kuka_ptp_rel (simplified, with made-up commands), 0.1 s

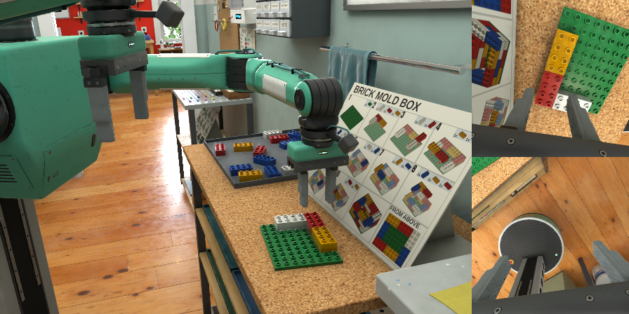R joints 127 59 -94 129 -57 99 -108, 382 -241 307, 0 0 -100, 0 -100 0, 110. L joints 88 13 -89 75 88 -90 -3, 657 1 81, -1 1 -100, -91 -41 0, 44. Torso joints 552. Base. Camera 649 -786 451, -18 92 -33, 98 18 -5

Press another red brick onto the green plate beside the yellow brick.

R: PTP_REL {A1 0.14, A2 -0.02, A3 0.09, A4 -0.09, A5 0.17, A6 0.13, A7 0.00}
L: PTP_REL {A1 0.20, A2 3.38, A3 -0.05, A4 3.70, A5 0.12, A6 0.03, A7 3.24}
SET_torso({t1 -1.3})
